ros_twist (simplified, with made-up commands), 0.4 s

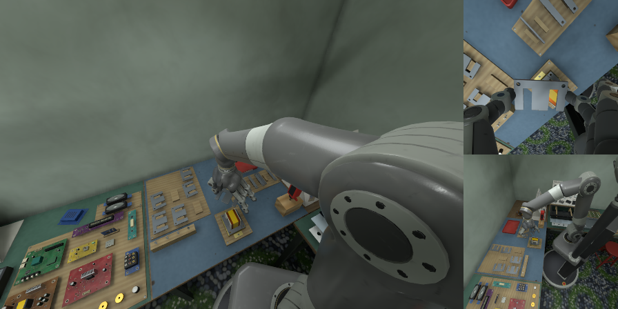R 379 260 154, 1 -1 -100, -23 -97 1, 89, tips 0 -58 176, 30 106 171, 0 55 178, -30 95 176. Base. Camera 22 173 735, 72 14 -68, 20 -98 0

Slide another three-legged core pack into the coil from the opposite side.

twist: {linear: {x: -0.023, y: -0.191, z: -0.071}, angular: {x: 0.01, y: 0.00, z: -1.50}}
gripper: {position: 0.074}
thumb: {thumb_x: 0.000, thumb_y: 0.000, thumb_z: 0.000}
index: {index_x: 0.000, index_y: 0.000, index_z: 0.000}
middle: {middle_x: 0.000, middle_y: 0.000, middle_z: 0.000}
ring: {ring_x: 0.000, ring_y: 0.000, ring_z: 0.000}
cmd_vel: {linear: {x: 0.000, y: 0.000}, angular: {z: 0.000}}
